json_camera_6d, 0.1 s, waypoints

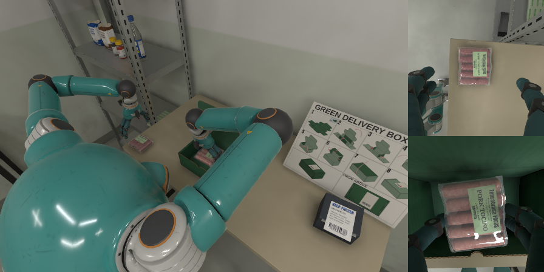R 19 76 921, 20 58 79, 76 42 -50, 81, tips 0 -50 145, 12 47 146, -12 49 146. L -329 -44 1041, -9 62 78, 63 -57 52, 121, tips 0 70 146, 12 -68 147, -12 -68 147. Base. Camera 1573, -7 -71 -70
{"right": {"position": [0.019, 0.076, 0.921], "rotation": [0.616, -0.704, 0.354, 0.761, 0.417, -0.497], "gripper": 0.081, "thumb": [0.000, -0.050, 0.145], "index": [0.012, 0.047, 0.146], "middle": [-0.012, 0.049, 0.146]}, "left": {"position": [-0.329, -0.044, 1.041], "rotation": [-0.768, -0.544, 0.337, 0.634, -0.570, 0.523], "gripper": 0.121, "thumb": [0.000, 0.070, 0.146], "index": [0.012, -0.068, 0.147], "middle": [-0.012, -0.068, 0.147]}, "base": [0.000, 0.000, 0.000]}

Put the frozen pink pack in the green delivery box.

{"right": {"position": [0.019, 0.097, 0.951], "rotation": [0.607, -0.710, 0.358, 0.769, 0.410, -0.490], "gripper": 0.067, "thumb": [0.000, -0.027, 0.143], "index": [0.012, 0.024, 0.144], "middle": [-0.012, 0.036, 0.146]}, "left": {"position": [-0.328, -0.044, 1.041], "rotation": [-0.768, -0.544, 0.337, 0.634, -0.570, 0.523], "gripper": 0.121, "thumb": [0.000, 0.069, 0.146], "index": [0.012, -0.069, 0.146], "middle": [-0.012, -0.068, 0.147]}, "base": [0.000, -0.001, 0.000]}
